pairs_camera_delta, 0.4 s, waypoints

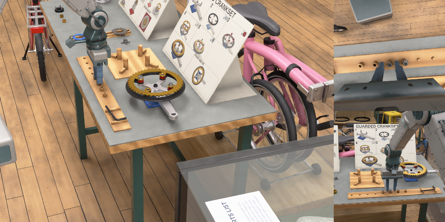R -237 -115 1924, -1 84 54, -34 -51 79, 28. Base. Camera 985, 1 -84 -54

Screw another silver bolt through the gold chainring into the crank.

position x=+0 y=+0 z=+0 grip=-28
